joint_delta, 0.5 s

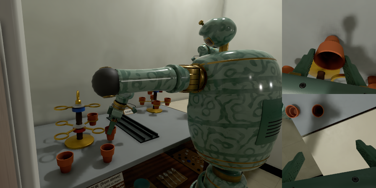R joints 128 59 -92 107 -120 134 -89, 454 -298 317, 1 0 -100, 100 0 1, 110. L joints 99 94 -108 133 86 -98 142, 357 460 70, 15 32 -94, -92 39 -1, 58. Torso joints 255. Base. Camera -361 701 408, 85 -49 -20, -49 -87 4

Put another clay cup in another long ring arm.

R500499500498500500499500 L618716617573670439066491 B500500500
